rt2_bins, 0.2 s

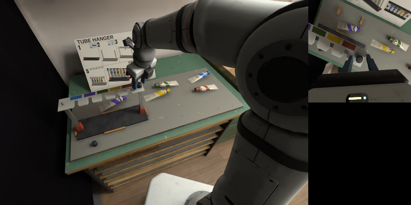R 425 343 222, 12 23 -97, 90 -45 0, 41. Base. Head 14 49. Camera -1 169 623, 64 16 -75, 24 -97 0

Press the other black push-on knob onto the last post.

0 126 125 141 128 128 128 161 128 128 128 128 128
